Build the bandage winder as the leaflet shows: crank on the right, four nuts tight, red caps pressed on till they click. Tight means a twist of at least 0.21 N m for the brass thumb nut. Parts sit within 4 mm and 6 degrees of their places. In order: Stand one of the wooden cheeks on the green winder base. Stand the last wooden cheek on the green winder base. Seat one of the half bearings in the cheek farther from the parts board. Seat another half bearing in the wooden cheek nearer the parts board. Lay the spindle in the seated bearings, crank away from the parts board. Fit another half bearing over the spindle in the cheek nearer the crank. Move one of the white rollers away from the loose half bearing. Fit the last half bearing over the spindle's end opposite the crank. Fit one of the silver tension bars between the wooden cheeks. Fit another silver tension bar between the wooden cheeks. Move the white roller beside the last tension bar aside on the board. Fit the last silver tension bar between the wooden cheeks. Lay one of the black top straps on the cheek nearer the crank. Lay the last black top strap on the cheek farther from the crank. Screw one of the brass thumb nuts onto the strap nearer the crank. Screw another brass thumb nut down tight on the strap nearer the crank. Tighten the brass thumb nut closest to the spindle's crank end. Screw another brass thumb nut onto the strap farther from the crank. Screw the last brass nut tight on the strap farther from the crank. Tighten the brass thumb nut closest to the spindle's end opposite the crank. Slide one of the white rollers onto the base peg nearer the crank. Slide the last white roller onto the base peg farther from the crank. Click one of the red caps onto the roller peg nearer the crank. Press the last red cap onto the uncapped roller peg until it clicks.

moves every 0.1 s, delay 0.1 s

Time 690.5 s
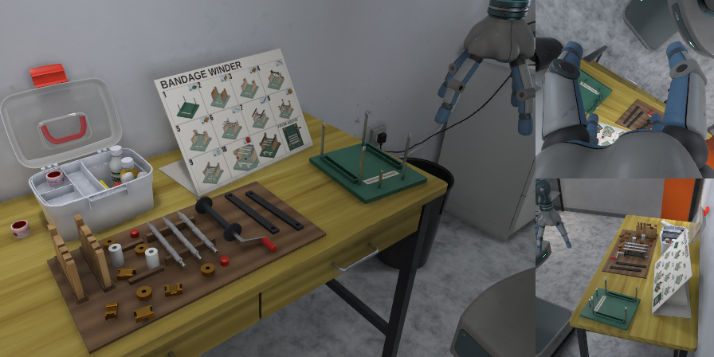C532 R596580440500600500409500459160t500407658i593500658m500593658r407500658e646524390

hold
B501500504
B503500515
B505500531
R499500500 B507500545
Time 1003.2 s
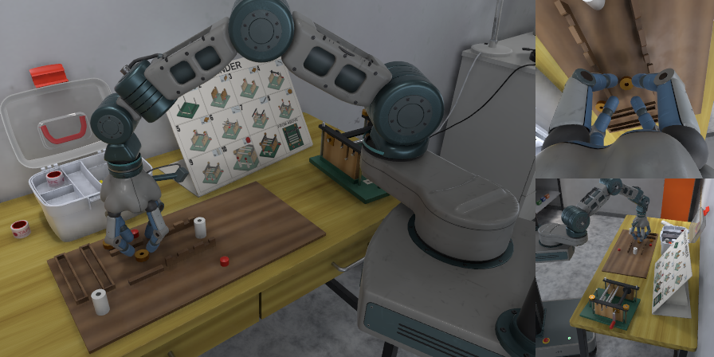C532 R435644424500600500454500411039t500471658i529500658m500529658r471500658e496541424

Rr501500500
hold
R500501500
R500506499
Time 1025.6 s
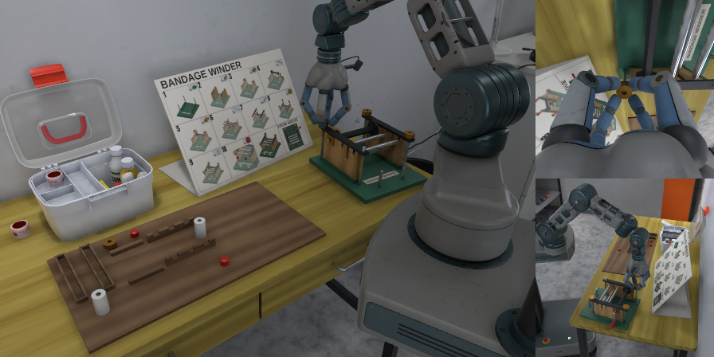C532 R537624526500600500463500407025t500478657i522500656m500521656r478500657e567526469

R500500500500558500500t500504499i496500499m500495499r507500498
R501500499500559500500t500505498i494500498m500494498r508500497
R500500499500559500500t500506498i493500497m500493497r509500496
R500501499499558500500t500506497i492500497m500492496r511500495e498499501
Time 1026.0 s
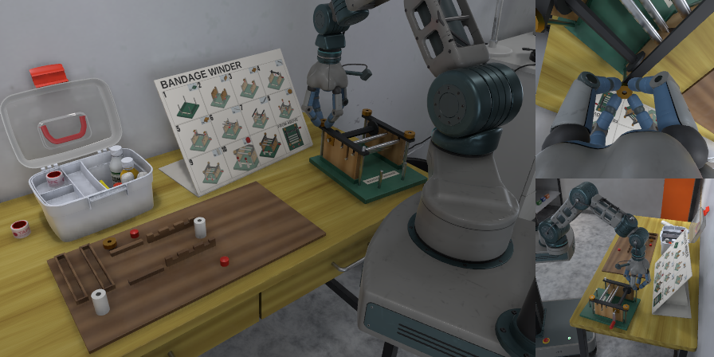C532 R537624526499600500406499466022t500479657i520500656m500520656r479500657e566524469

R501501499499558500500m500491496
R501500499500559500500t500506497
R500500499500559500500
R501500499499559500500
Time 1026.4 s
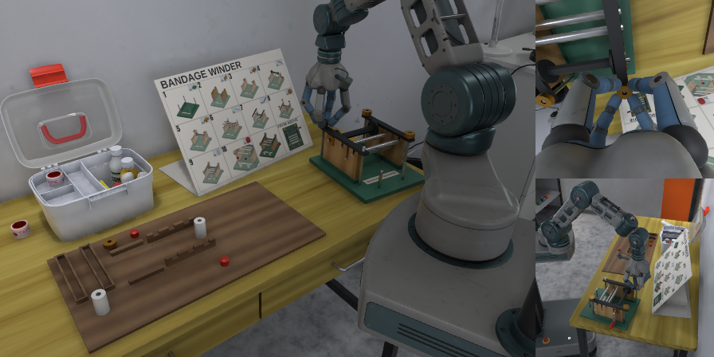C532 R537625526499600501414499550021t500480656i520500656m500520656r479500657e564523469

R501501499499558500500
R500501499500558500500e497499500
R500500499500559500500
R501500499499559500500
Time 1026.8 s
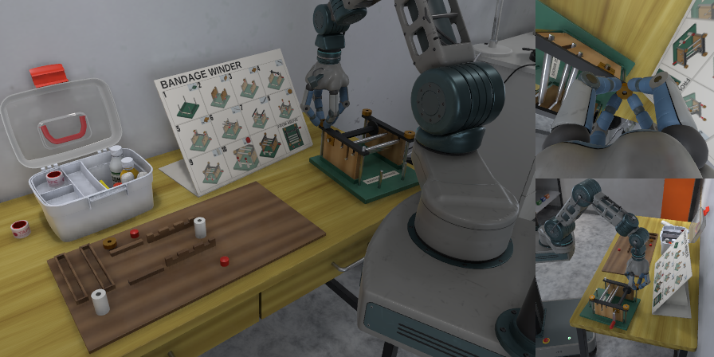C532 R537625526500600501472499596021t500480656i520500656m500520656r480500657e562522469

R500501499499559500500
R500500499500558500500
R500500499500558500500
R500500499500559500500
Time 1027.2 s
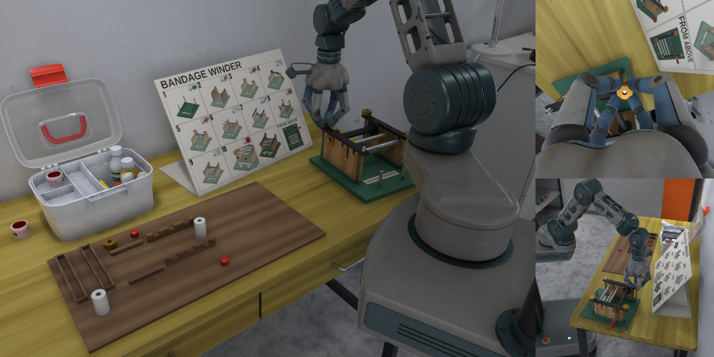C532 R537625526500600500565500576021t500480656i520500656m500520656r480500657e560521469

R500500499500559500500e497499499
R500500499500558500500
R500500499500558500500
R500500499500559500500
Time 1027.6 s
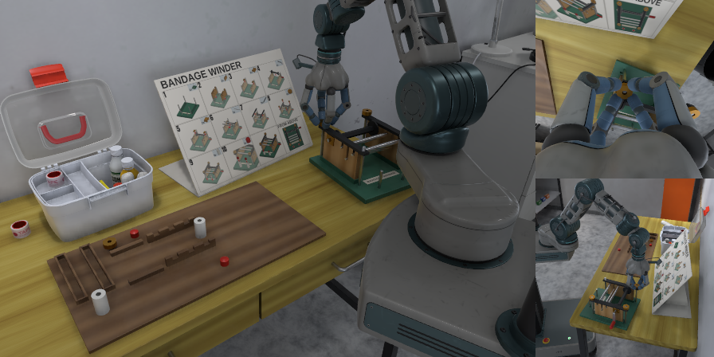C532 R538625526500600500600500500021t500479656i520500656m500520656r480500657e558520469

R500500499500556500500
R500500499500536500500
R500500499500514500500
hold
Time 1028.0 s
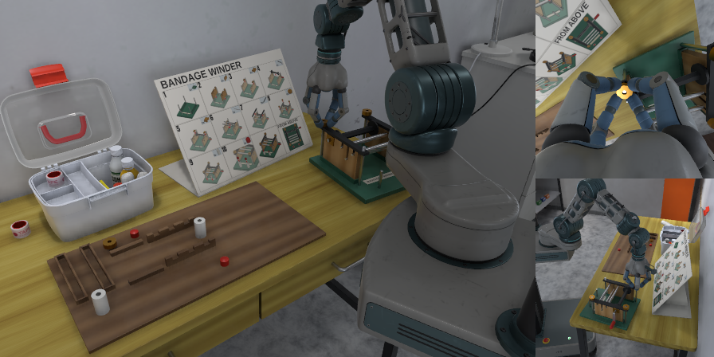C532 R538625526500600500573500432021t500479656i520500656m500520656r480500657e555520468

hold
R500499499t500505498i493500496m500493496r508500496
R500498499500495500500t500502500i497500499m500497499r503500499
R500498499500475500500t500499500i501500500m500501500r499500500
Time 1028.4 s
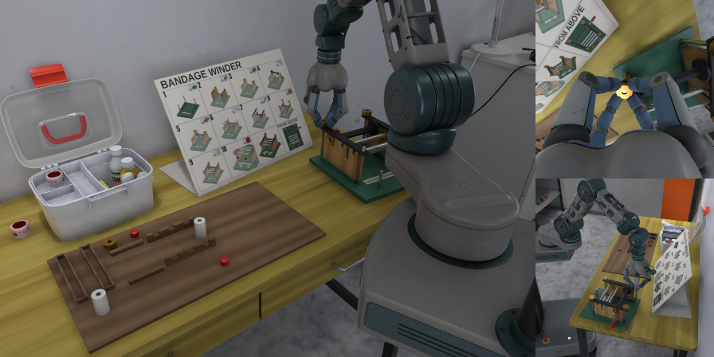C532 R538625526500600500572500431022t500479657i520500656m500520656r480500657e555520468

R500499500500454500500t500497500i503500500m500503500r497500500
R500499500500443500500t500497499i504500500m500504500r496500500e508502503
R500500500500441500500
R500500500500441500500
